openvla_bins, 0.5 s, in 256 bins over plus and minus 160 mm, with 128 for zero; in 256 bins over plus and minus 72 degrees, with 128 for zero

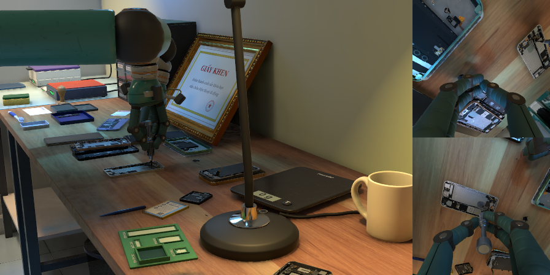R -131 11 1290, 3 97 25, 68 -20 71, 5, tips 0 -11 145, 12 11 146, -12 12 146. L -152 6 1442, -17 99 1, -34 -5 -94, 0, tips 0 6 145, 12 -4 146, -12 -3 146. Base. Camera 391, -2 -97 -25

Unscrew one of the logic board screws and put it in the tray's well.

128 125 127 128 128 128 0 128 128 128 128 128 128 128 128 128 128 128 128 128 128 128 0 128 128 128 128 128 128 128 128 128 128 128 128
